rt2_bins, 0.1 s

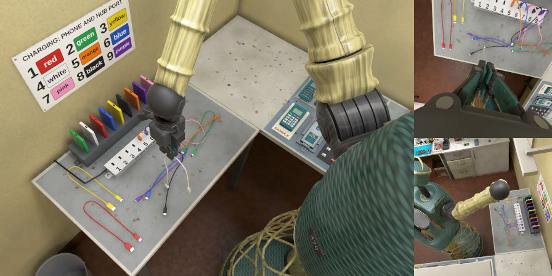R 466 -349 324, 1 0 -100, -81 -59 0, 2. Camera 506 108 1117, -17 -51 -84, -98 20 7

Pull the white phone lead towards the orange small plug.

0 126 127 126 128 128 126 255
